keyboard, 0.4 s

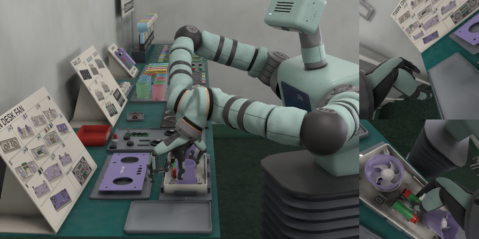R 15 577 1438, -42 91 6, 90 42 -6, 6, tips 13 25 105, 13 52 106, 6 37 56. L -38 486 1131, 0 100 0, 98 0 22, 36, tips 13 -6 104, 13 -73 105, 5 -36 62. Base. Camera 618, 0 29 96, 100 1 0

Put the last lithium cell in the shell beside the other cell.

R> d1 f5 x6
